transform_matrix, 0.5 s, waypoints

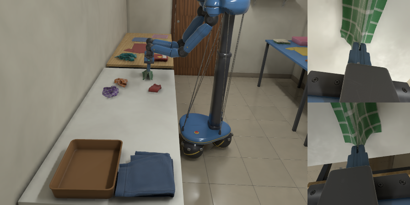R 595 -179 96, 4 0 -100, 100 3 4, 2. L 589 27 96, 4 -1 -100, -100 -3 -4, 2. Base. Camera 515 2390 950, 1 -89 -45, -100 -2 2
right matrix: -0.030 0.999 0.043 0.595 1.000 0.030 0.001 -0.179 -0.001 0.043 -0.999 0.096; gripper: 0.002
left matrix: 0.027 -0.999 0.042 0.589 -1.000 -0.027 -0.005 0.027 0.006 -0.042 -0.999 0.096; gripper: 0.002
base: 0.000 0.000 0.000

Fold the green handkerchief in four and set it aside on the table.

right matrix: 0.175 0.982 0.073 0.579 0.985 -0.173 -0.021 -0.182 -0.008 0.076 -0.997 0.123; gripper: 0.001
left matrix: -0.167 -0.983 0.077 0.609 -0.986 0.166 -0.024 0.009 0.011 -0.080 -0.997 0.123; gripper: 0.004
